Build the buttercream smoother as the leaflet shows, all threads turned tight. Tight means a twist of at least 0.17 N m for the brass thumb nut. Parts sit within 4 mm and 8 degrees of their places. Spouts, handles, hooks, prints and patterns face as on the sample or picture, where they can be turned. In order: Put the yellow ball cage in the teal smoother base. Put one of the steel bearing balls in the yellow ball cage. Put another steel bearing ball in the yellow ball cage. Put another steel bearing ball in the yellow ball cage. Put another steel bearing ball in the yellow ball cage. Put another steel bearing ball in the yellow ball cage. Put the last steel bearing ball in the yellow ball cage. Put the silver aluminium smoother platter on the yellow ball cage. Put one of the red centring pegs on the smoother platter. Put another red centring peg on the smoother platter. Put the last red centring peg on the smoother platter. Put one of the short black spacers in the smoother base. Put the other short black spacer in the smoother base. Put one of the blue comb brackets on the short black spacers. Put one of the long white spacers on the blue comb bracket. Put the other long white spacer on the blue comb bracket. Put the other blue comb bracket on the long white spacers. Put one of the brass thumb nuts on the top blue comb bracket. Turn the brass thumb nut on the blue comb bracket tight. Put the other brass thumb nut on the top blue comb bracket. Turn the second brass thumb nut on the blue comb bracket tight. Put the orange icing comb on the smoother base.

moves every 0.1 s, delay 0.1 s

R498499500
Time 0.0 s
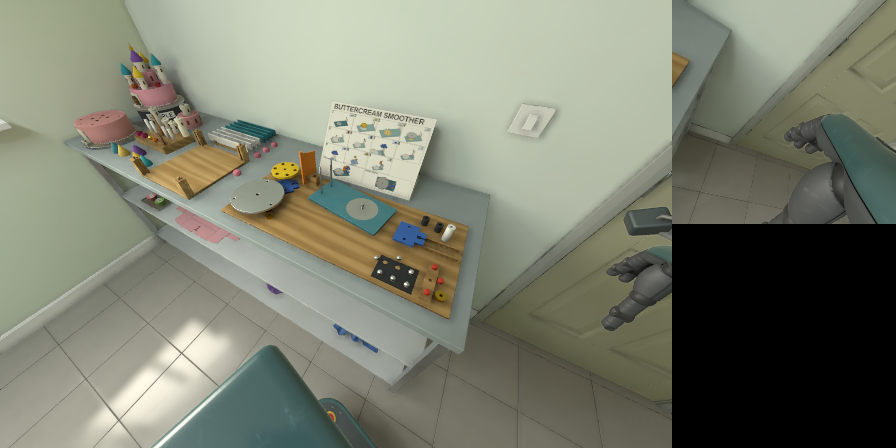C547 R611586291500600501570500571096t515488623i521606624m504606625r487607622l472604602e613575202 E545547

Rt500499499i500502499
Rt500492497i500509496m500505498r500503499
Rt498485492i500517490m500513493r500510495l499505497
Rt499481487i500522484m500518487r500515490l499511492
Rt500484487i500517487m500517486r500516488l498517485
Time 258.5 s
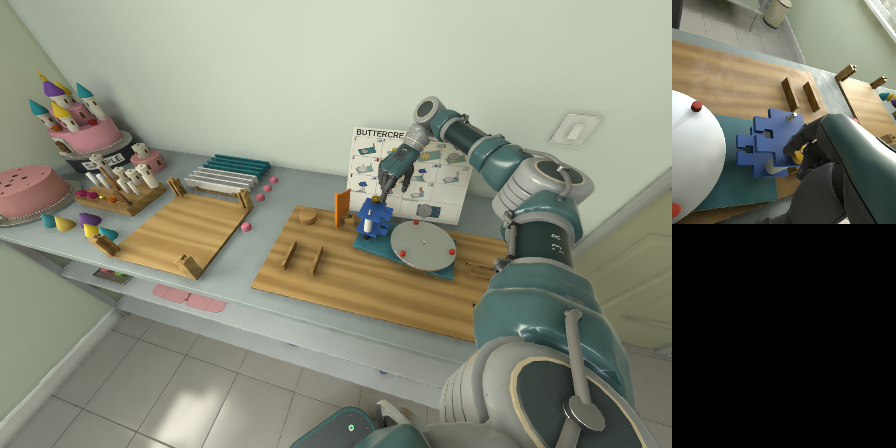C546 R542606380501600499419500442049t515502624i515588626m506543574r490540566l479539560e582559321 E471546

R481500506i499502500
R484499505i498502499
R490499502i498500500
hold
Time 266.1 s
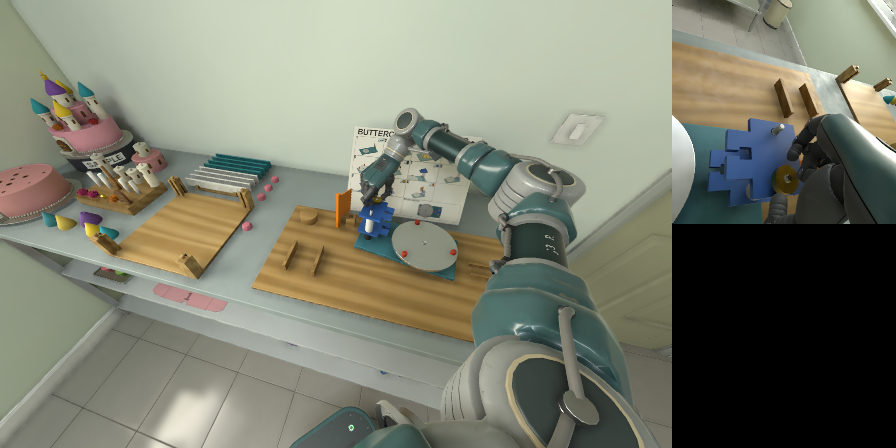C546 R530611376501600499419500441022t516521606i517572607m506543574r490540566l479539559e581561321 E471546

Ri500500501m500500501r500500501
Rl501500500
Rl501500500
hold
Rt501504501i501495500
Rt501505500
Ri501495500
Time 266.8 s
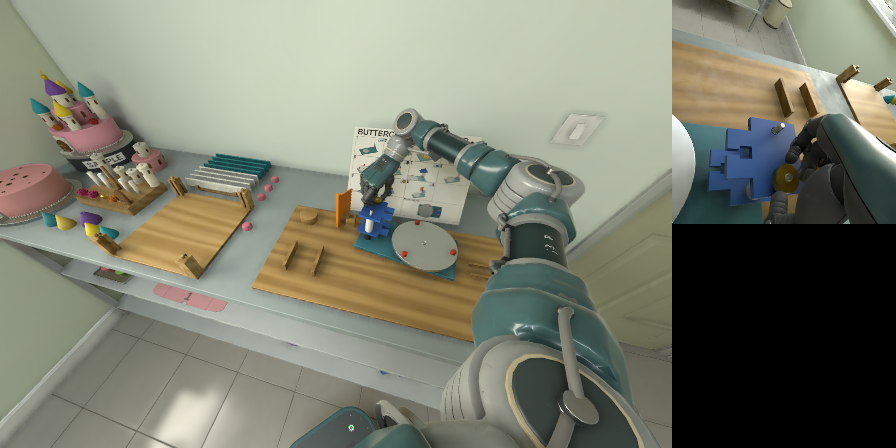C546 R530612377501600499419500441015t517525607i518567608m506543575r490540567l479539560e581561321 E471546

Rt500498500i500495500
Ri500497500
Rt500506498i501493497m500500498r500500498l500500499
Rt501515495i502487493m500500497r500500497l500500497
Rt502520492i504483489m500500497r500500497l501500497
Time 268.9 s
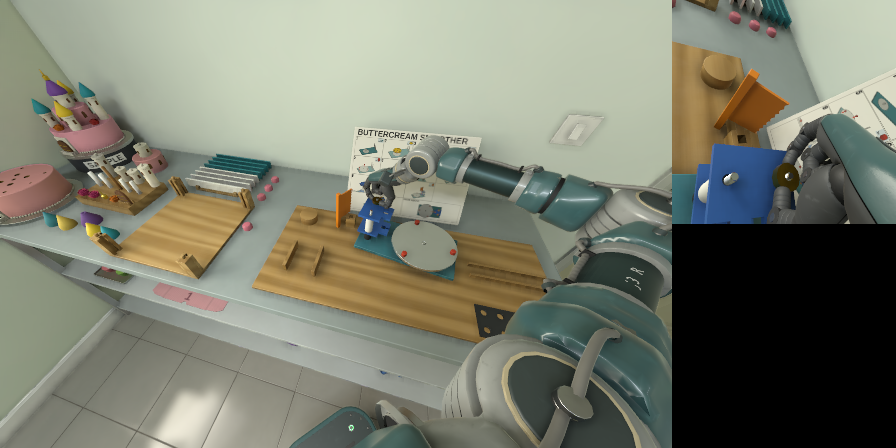C546 R531612378500600499446501584010t514529606i519563608m507545563r490542556l478542551e604558300 E471546

R502498500500533500500
R502498500500524500500t509520489
R502498500500517499500
R503499500499514499500e495498507
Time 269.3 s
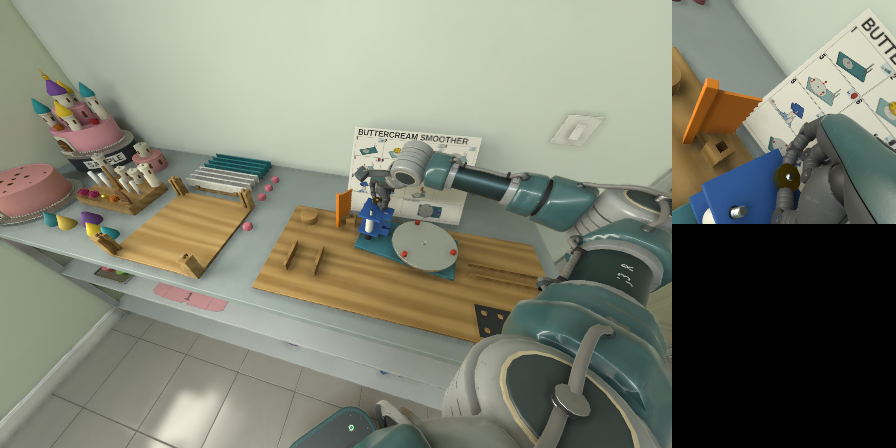C546 R531612377499600500485500599009t512530606i519563608m507545563r490542556l478542551e602559302 E471546

R500499498500499500500
hold
hold
R500499499
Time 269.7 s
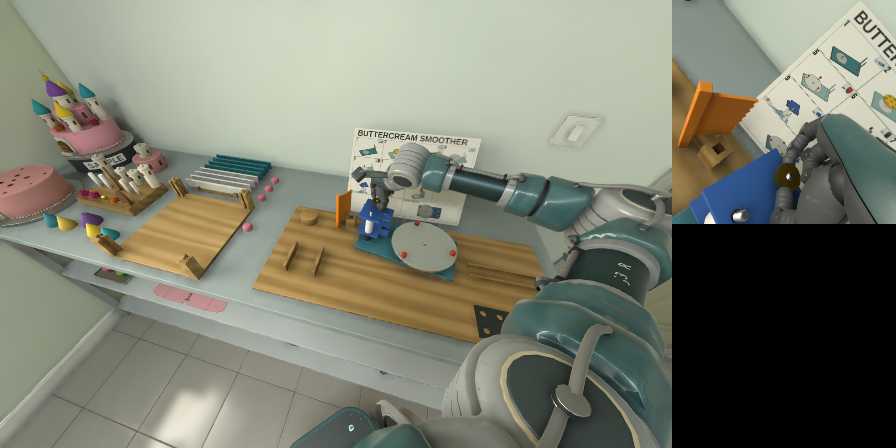C546 R531613377499600500488499599009t513530606i519563608m507545563r490542556l478542551e602559303 E471546

hold
Rt509518492i503482490
Rt504508497i501492497
Rt500499500i501500500
Ri501500500
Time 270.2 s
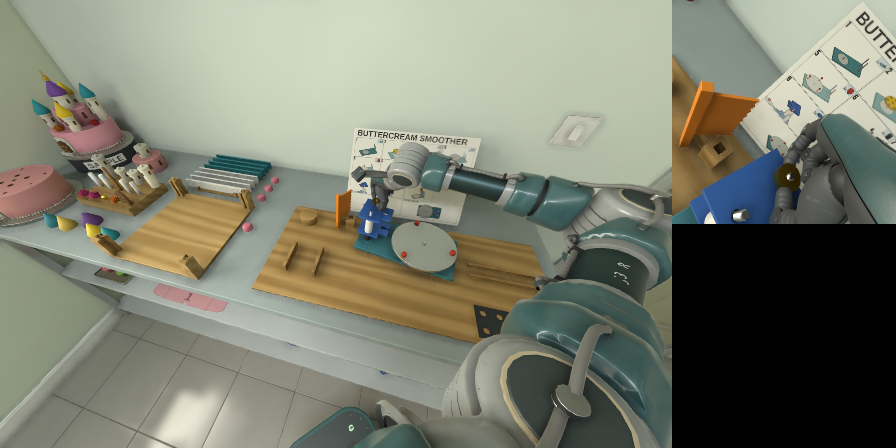C546 R531613377499600500487500599010t513530607i518563608m507545563r490542556l478542551e602559303 E471546

Rt501498500i500501500
Rt501498500i500501500
Rt501495501i500504499m500500501r500500501
Rt502493501i498507499m500499505r500498503l500499501
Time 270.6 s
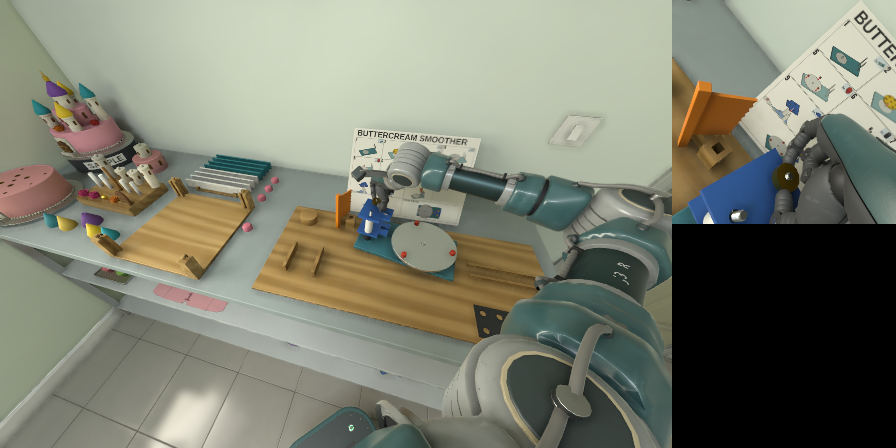C546 R531613377499600500488500599014t512527607i519566609m507545563r490542556l478542551e602559303 E471546

Rt503495499m500500506r500498506l500498505
Rt503499499i499503500m500500506r500499504l500499504
Rm500500506r500500503l501499506
Ri500499500m500499505r500500502
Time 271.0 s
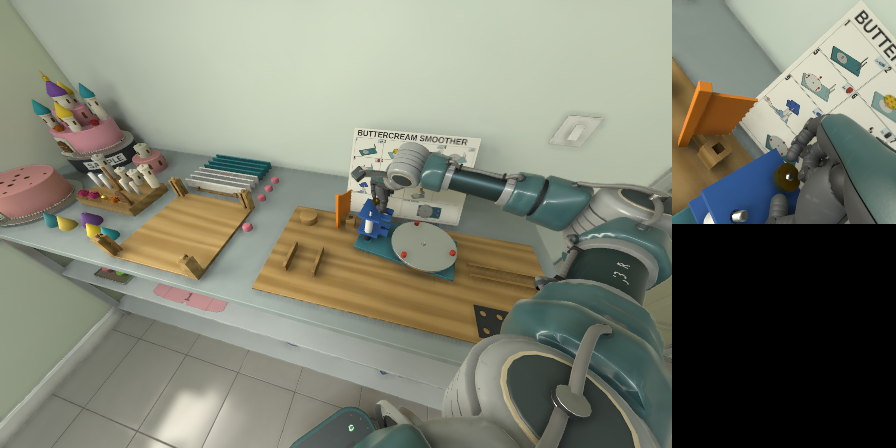C546 R531613377499600500488500599022t516522607i517572608m507544571r490541561l478540556e601559303 E471546

Rr500500502l501499504
Rr500500502l500500502
Rr500500502
Rr500500502
R500497498
R500492498
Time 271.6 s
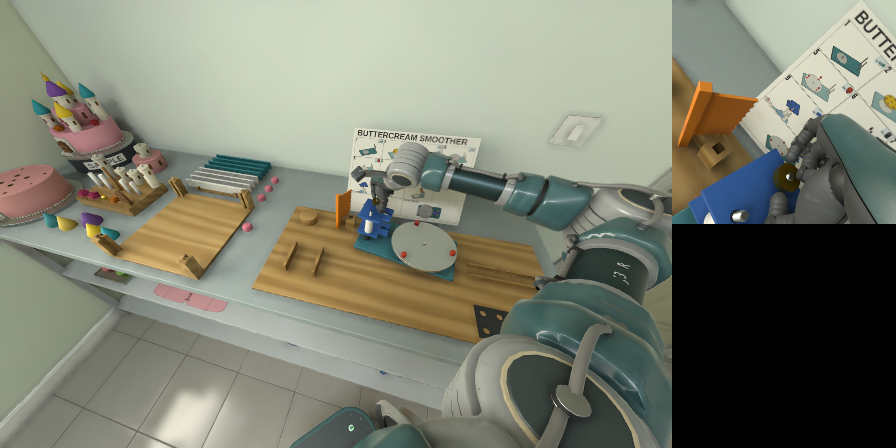C546 R531613377499600500488500599020t516522607i517571608m507543574r490540565l479539560e602559303 E471546

R503486494
R511480485r500500501
R520480475
R528484466
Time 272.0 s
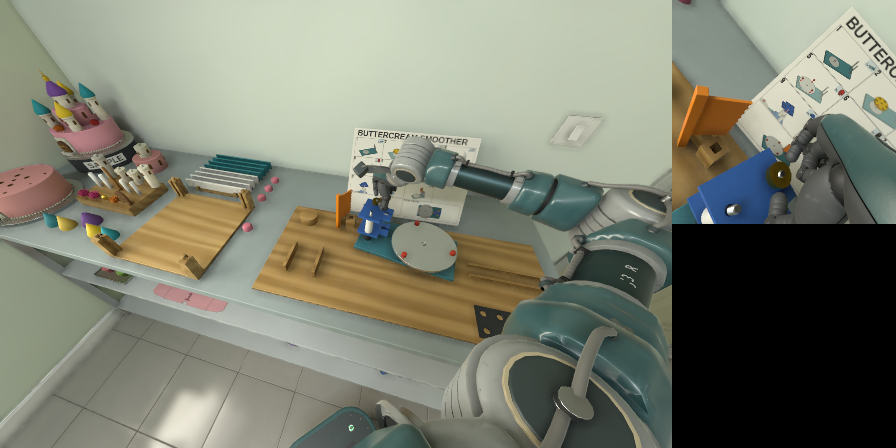C546 R534607374499600500488500599020t516522607i517571608m507543574r490540566l479539560e606557297 E471546

R531491462
R530499463e522496455
R524505470
R514510482
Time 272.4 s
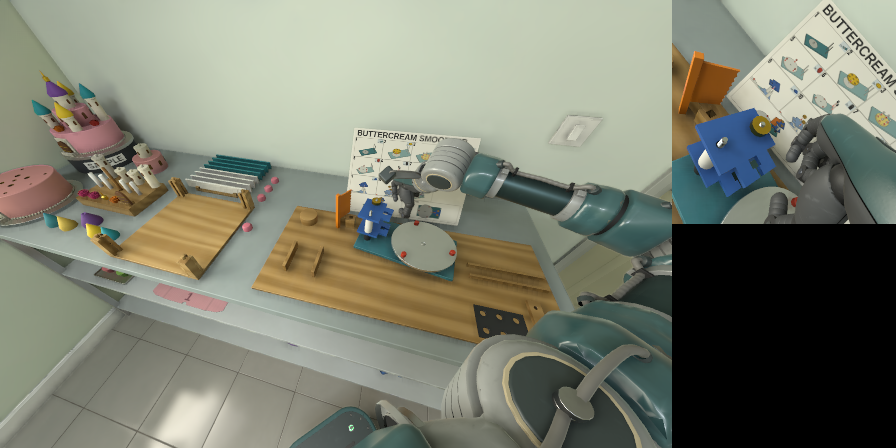C546 R544604362499600501489499599020t516522607i517571608m507543574r490540566l479539560e613555284 E471546

R505510492
R500507497
hold
hold
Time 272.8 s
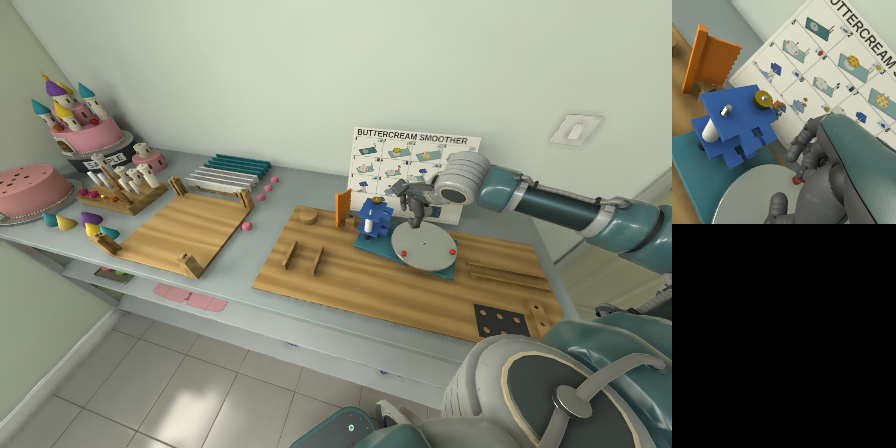C546 R548607357499600500488500599020t516522607i517571608m507543574r490540566l479539560e615554278 E471546

hold
B499499497
B496495486
B491488468
B486481450
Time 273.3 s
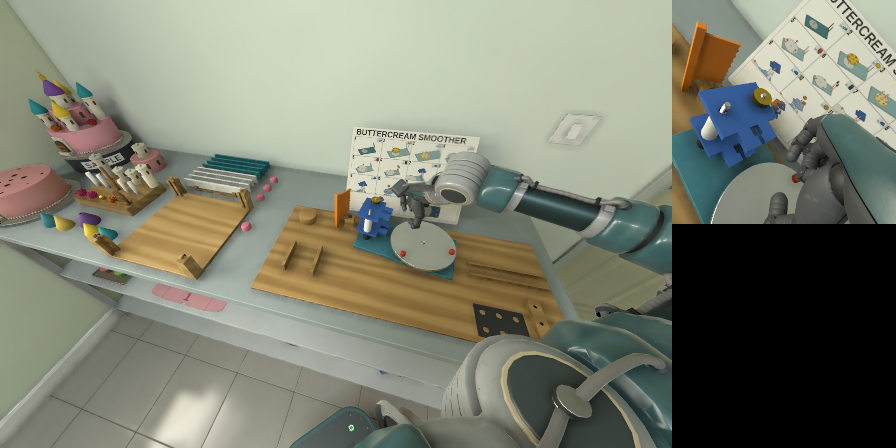C546 R548607357499600500488500599020t516522607i517571608m507543574r490540566l479539560e616554278 E471546

B482477437
B480475431
B480476433
B483479442
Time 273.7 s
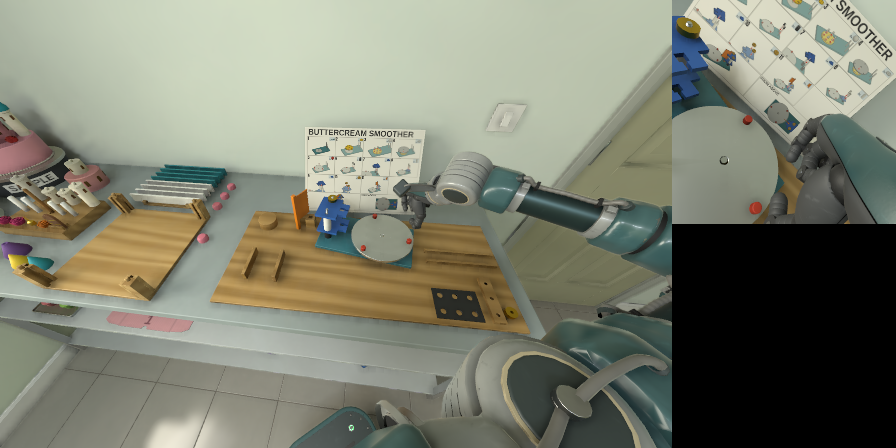C546 R549607357499600500489500599020t516522607i517571608m507543574r490540566l479539560e615554277 E471546

B488484457
B493491475
hold
hold
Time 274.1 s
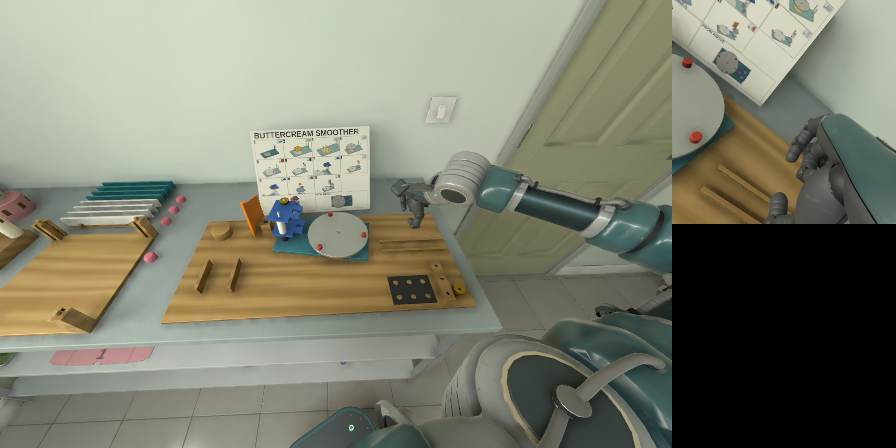C546 R547607357499600500488500599020t516522607i517571608m507543574r490540566l479539560e614554279 E471546

hold
hold
hold
hold
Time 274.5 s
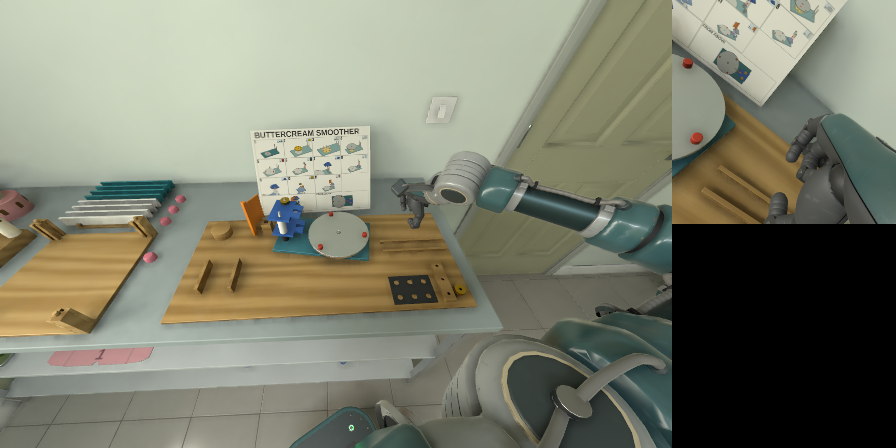C546 R548607357499600500488500599020t516522607i517571608m507543574r490540566l479539560e615554278 E471546

hold
hold
R499499499
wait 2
R501500497500496500500
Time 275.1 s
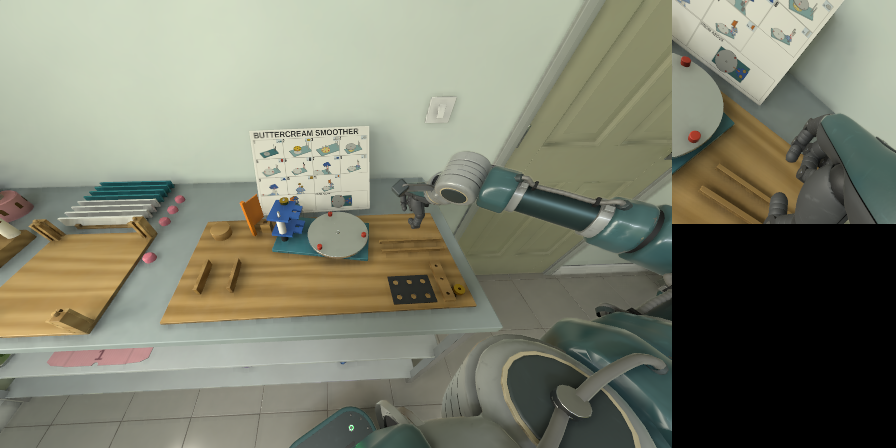C546 R548607357499600500488500599020t516522607i517571608m507543574r490540566l479539560e615554278 E471546

R503502495500491500500
R506504491500484500500
R508506488500477500500
R511507486501471500500
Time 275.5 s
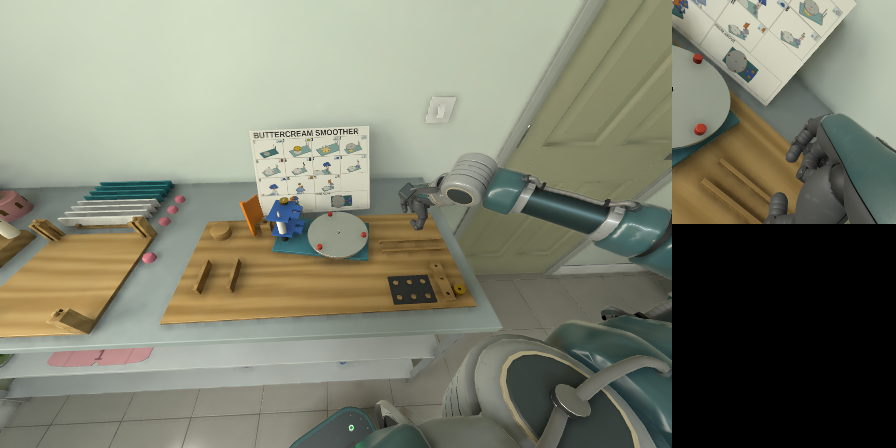C546 R550608355499600499473500596020t516522607i517571608m507543574r490540566l479539560e617552272 E471546

R512507485501469500500
R512507485501468500500e503500483
R511507485500468499500e503505488
R511508485500467499500e501508495
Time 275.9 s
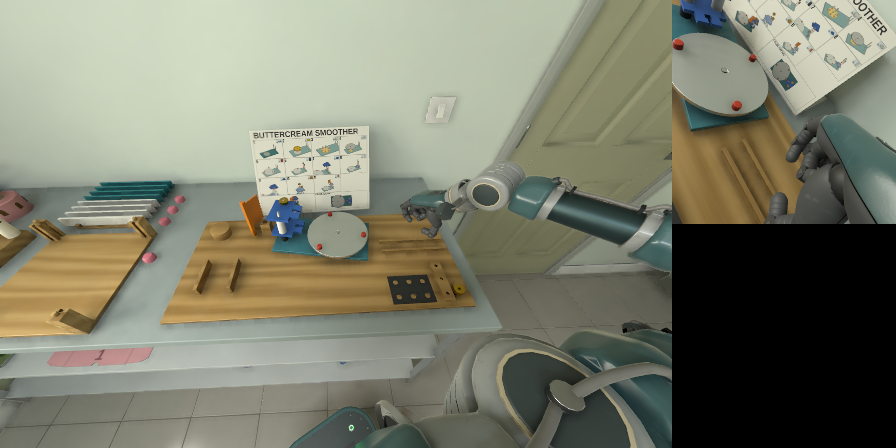C546 R554611350499600499440500580020t516522607i517571608m507543574r490540566l479539560e618551266 E471546

R511508485500467500500e501507497
R511509485500467500500e500509502
R511508485500467500500
R511508485500467499500
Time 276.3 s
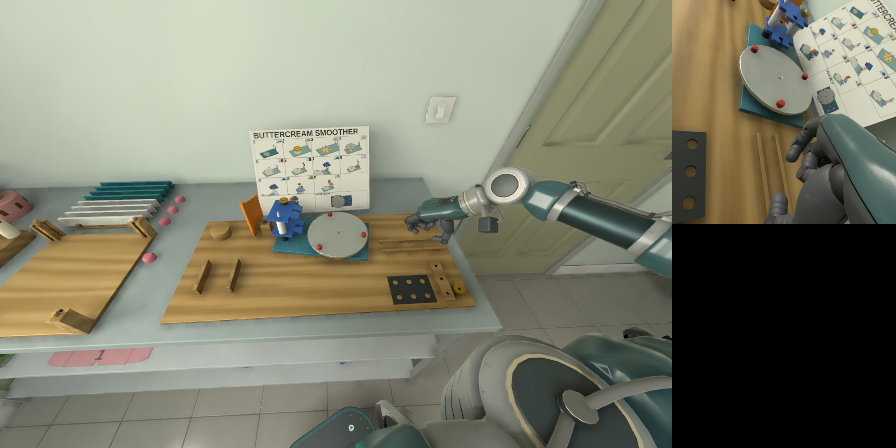C546 R559615344499600499411500546020t516522607i517571608m507543574r490540566l479539560e618554264 E471546

R511508485500467499500
R511508485500467500500
R511508485500467500500
R511509485500467499500
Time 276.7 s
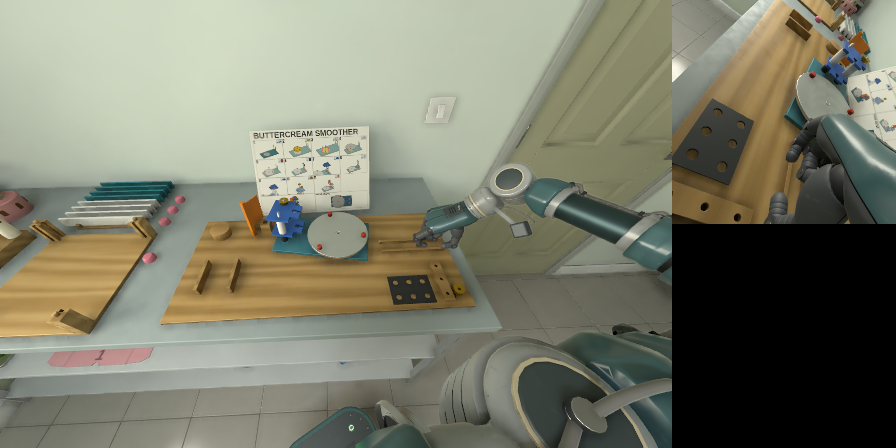C546 R564618338500600499400499496020t516522607i517571608m507543574r490540566l479539560e618556269 E471546

R510508485500467499500
R511508485500468499500
R511508485500468500500
R511508485500468500500
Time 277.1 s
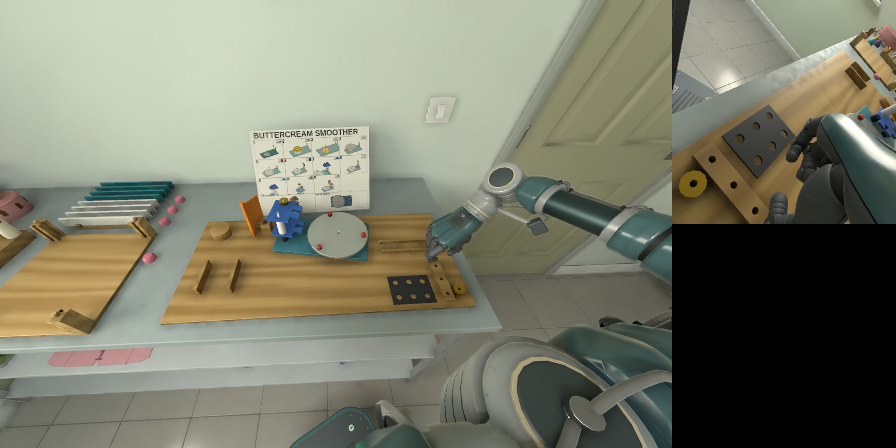C546 R568621333500600499409500458020t516522607i517571608m507543574r490540566l479539560e616556273 E471546

R511508485499467499500e497502512
R511508485499468499500e498503510
R511508485500468499500e497503509
R511508485500468500500
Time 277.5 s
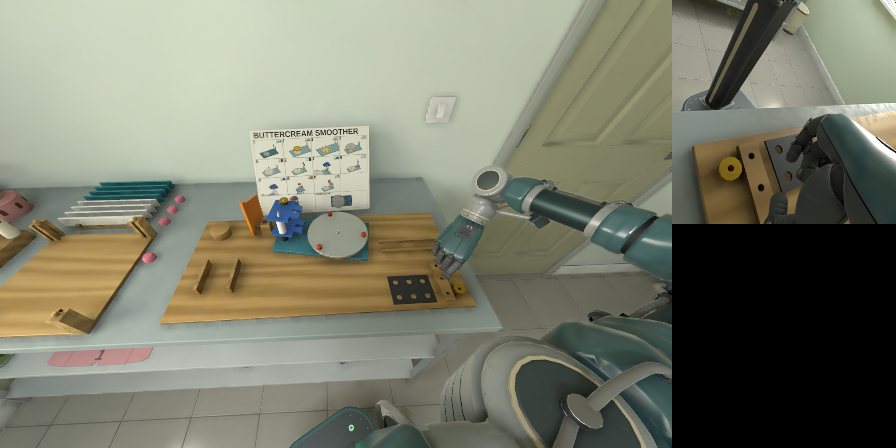C546 R573624327501600499437500423020t516522607i517571608m507543574r490540566l479539560e615556277 E471546

R511509484500468500500
R511512485500469500500
R509516487500472499500
R507517490499480499500
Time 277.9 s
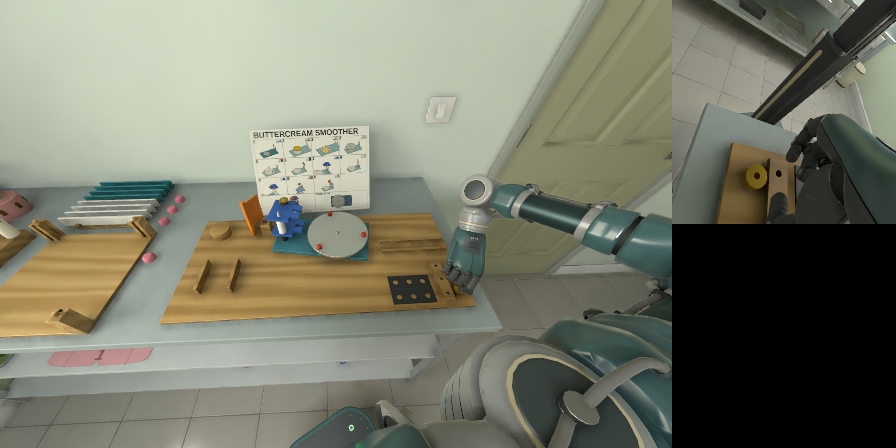C546 R579629321501600499481500402020t516522607i517571608m507543574r490540566l479539560e615556279 E471546

R503516494500489500500
R501510497500496500500
hold
hold
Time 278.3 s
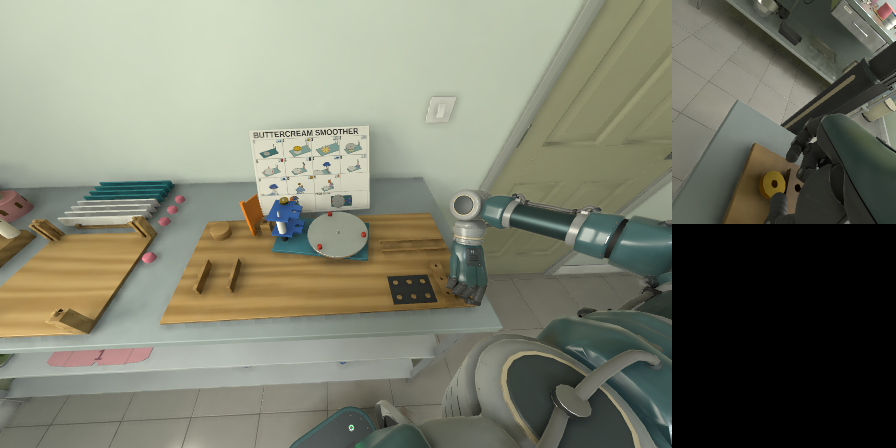C546 R580634319501600499496499400020t516522607i517571608m507543574r490540566l479539560e614556281 E471546

hold
hold
hold
R499499500
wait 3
R499504499
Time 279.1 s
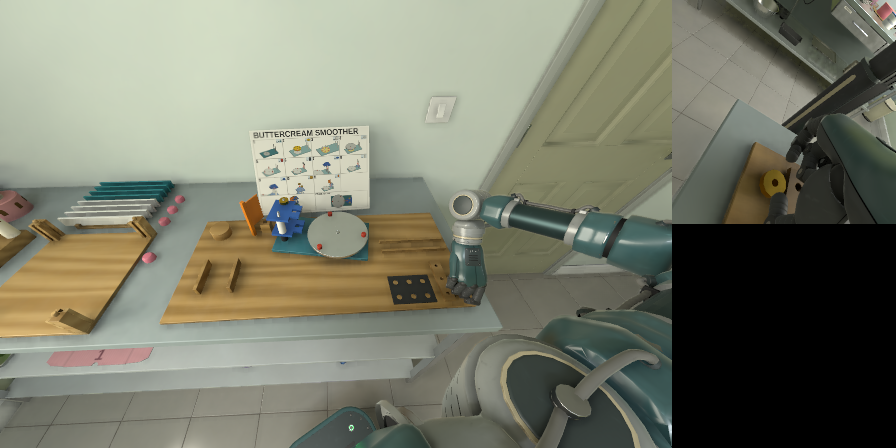C546 R580634319501600499495499400020t516522607i517571608m507543574r490540566l479539560e614556281 E471546

R499509500
R500512500
R500511500
R500507499
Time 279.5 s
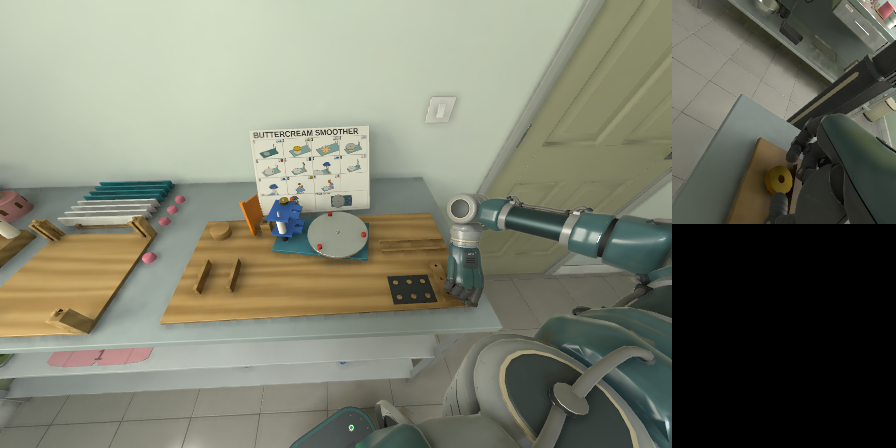C546 R580638320501600499495499400020t516522607i517571608m507543574r490540566l479539560e613556282 E471546

hold
hold
hold
R499500499t501505500i500495500
hold
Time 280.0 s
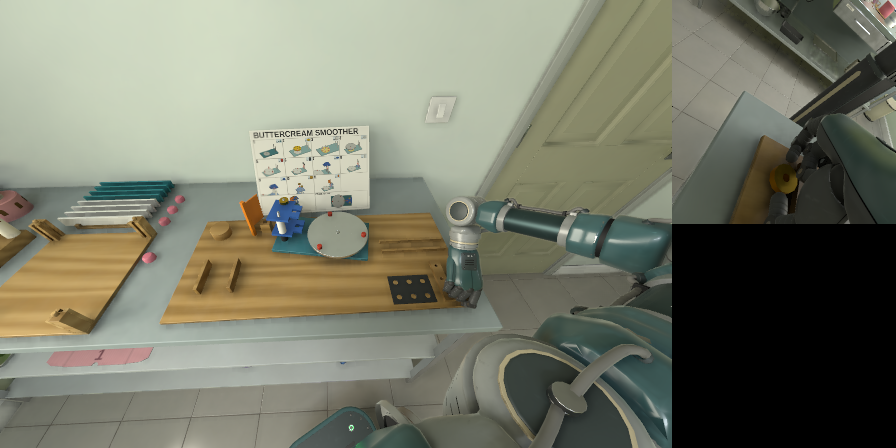C546 R580639320501600499495499400020t516522607i517571608m507543574r490540566l479539560e613556283 E471546

Ri501495500
Ri501495500
Rt500502500i500495500
Rt500499499i500499499r500500499
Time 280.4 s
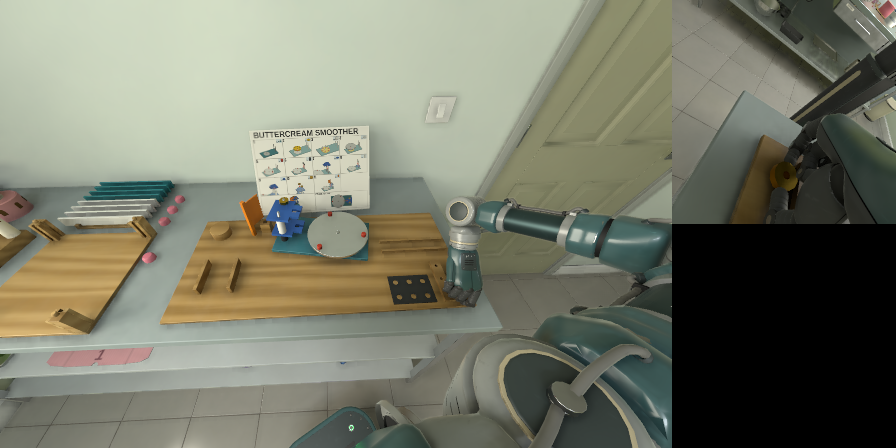C546 R580639320501600499495499400013t517526607i518565608m507543574r490540566l479539560e613556283 E471546

Rt500502498i500498498m500500498r500500497l500500498
Rt501505498i501496497m500500497l501500497
R499495499m500500497r500500497
R498488499t500505498i501493498m500500497r500500497l501501497
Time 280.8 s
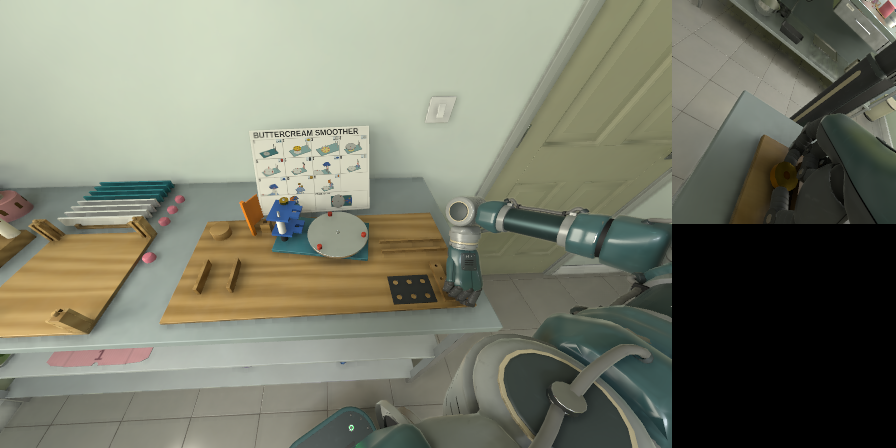C546 R580639320501600499495499400012t517527606i518564607m507543571r490540564l479539557e613556283 E471546

R489481503500501500500t500505498m500500497
R475476507500503500500m500500497r500500497l500500498
R460476513500506500500m500500497r500500497l500500498
R450480517500507500500
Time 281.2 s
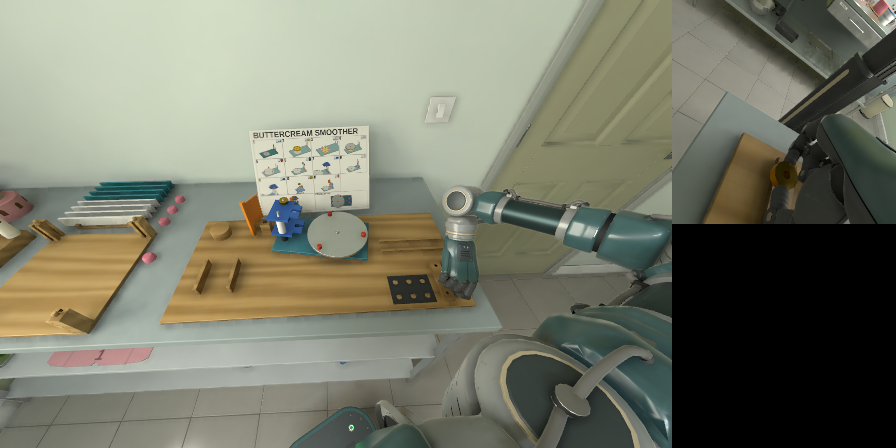C546 R574632322501600499493499400011t518528606i518564608m507543568r491540560l479540555e613556284 E471546

R445483519500508500500m500500497r499501497l500501498
R443484519500508500500
R443484518500508500500
R444485518500508501500m500501498r500501499l500501499e476501535
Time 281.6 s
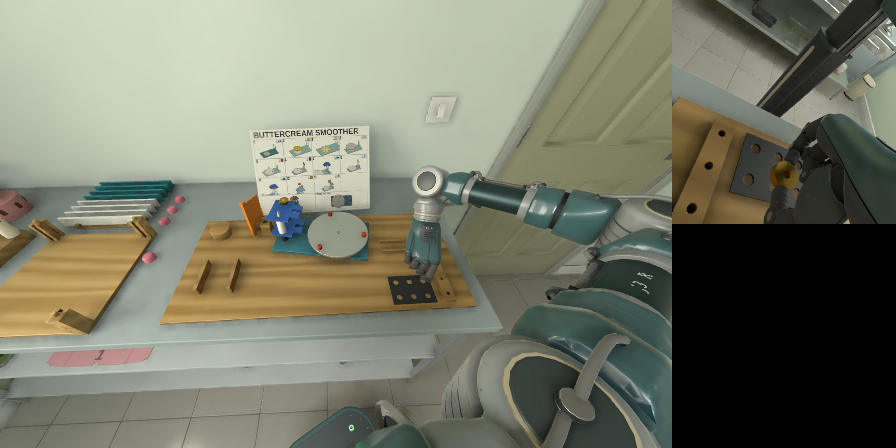C546 R552625329502600499482499402011t518529606i517564608m507543565r490541557l479541552e606558296 E471546

R444484518501508501500e472499535
R444484519501508500500e470498533
R444484518500508500500m500501500r500502499e468498532
R444484518500508501500
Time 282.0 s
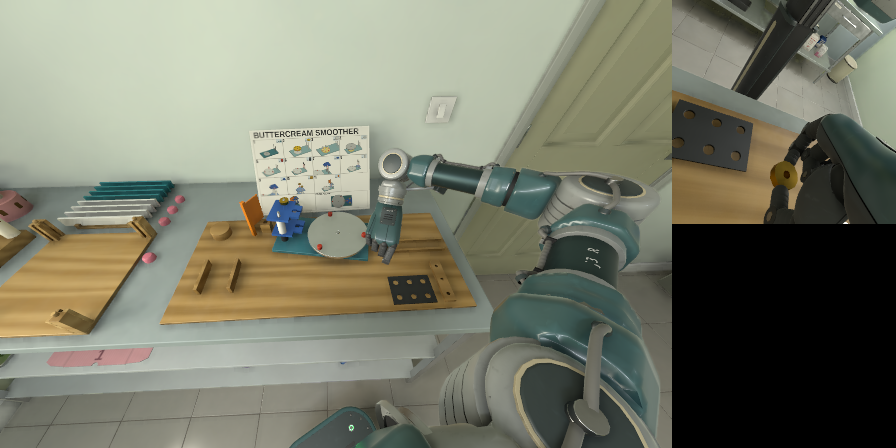C546 R530619337502600499471500404011t518529606i517564608m507544563r490542556l478542551e595558310 E471546

R445484518500508501500
R445485518501508501500
R445485518501508500500
R444484518501508500500e458495524
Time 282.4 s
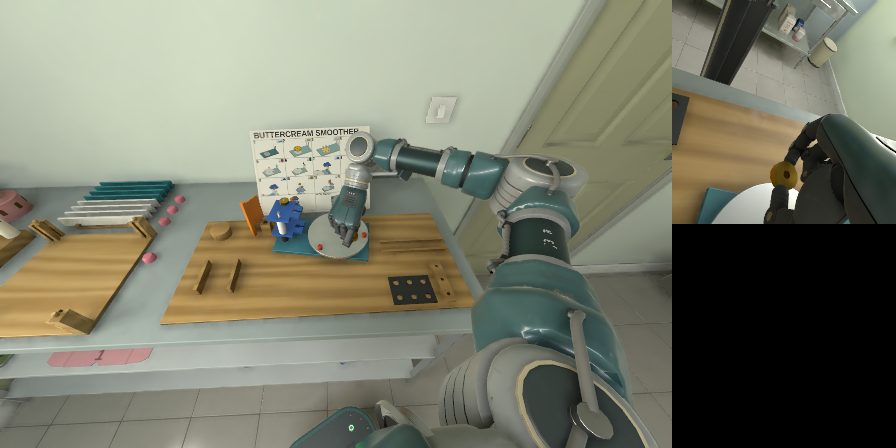C546 R508613345501600499461499408011t518529606i517564608m507545563r490543556l478542551e581558322 E471546

R444484518501508500500e455494521
R444484518501508500500e454493518
R445485518500508501500e453494515
R445483519500508501500
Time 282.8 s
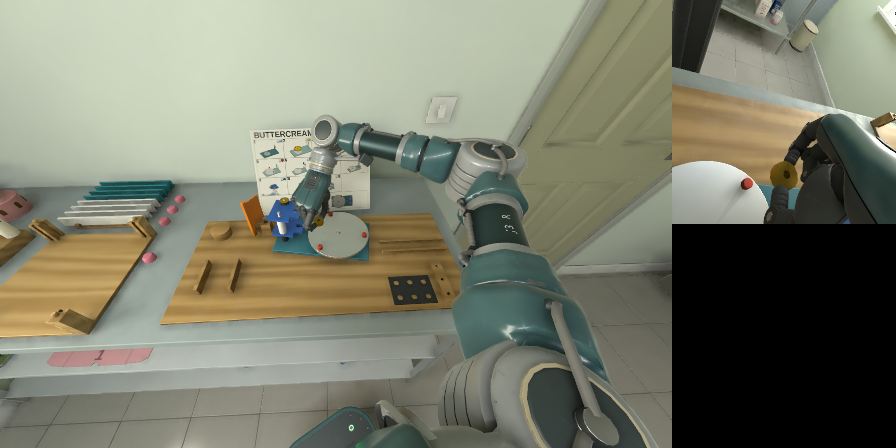C546 R486607353502600499451500413011t518529606i517564608m507545563r490543556l478542551e563556330 E471546

R446487518501507500500
R448490517501507500500
R459499512501506500500
R475507507
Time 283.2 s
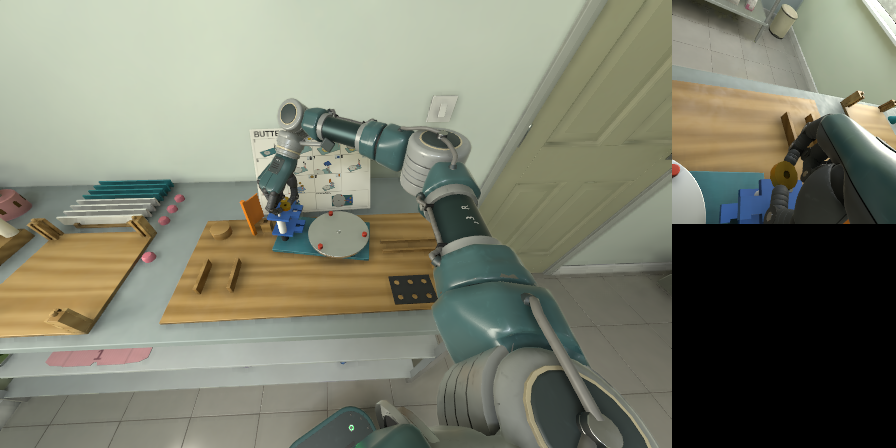C546 R465602360502600499442500419011t518529606i517564608m507545563r490543556l478542551e542553335 E471546

R490510502
R498506500
hold
hold
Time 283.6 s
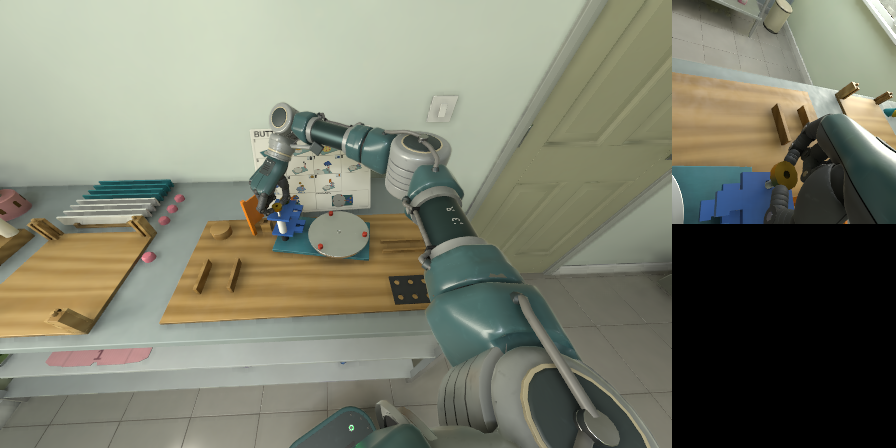C546 R460605362501600499441500419011t518529606i517564608m507545563r490543556l478542551e535555335 E471546

hold
R499500498500501500500
Ri501492496
R500501499
R500503499500500501500
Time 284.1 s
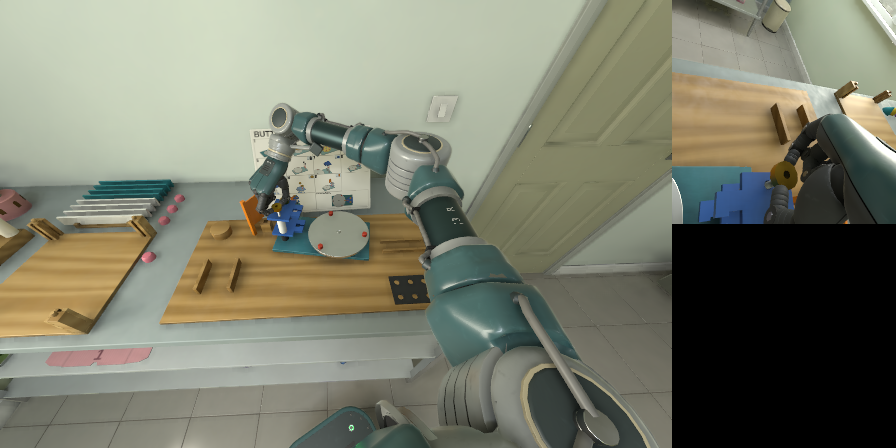C546 R460605362501600499440500420011t518529606i517564608m507545563r490543556l478542551e536555335 E471546

R499505499
R499505499e497502500
R499505499e496500500
R500505498
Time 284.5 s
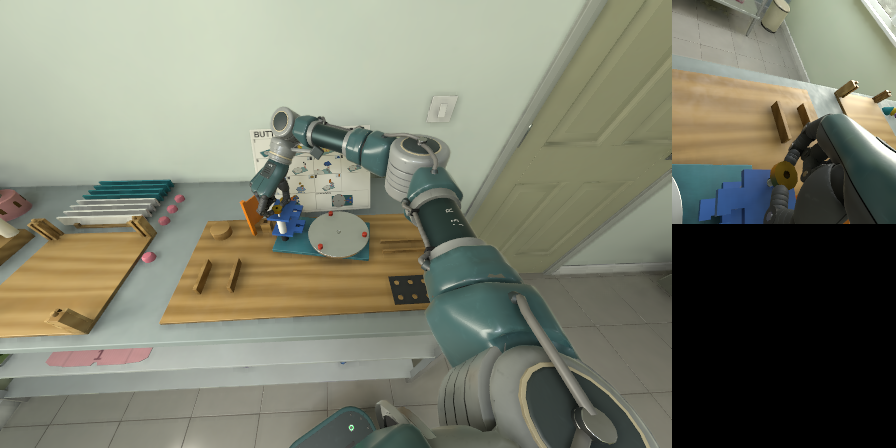C546 R460607362500600499440499420011t518529606i518564608m507545563r490543556l478542551e535556335 E471546

R500499498t499503499
hold
hold
hold
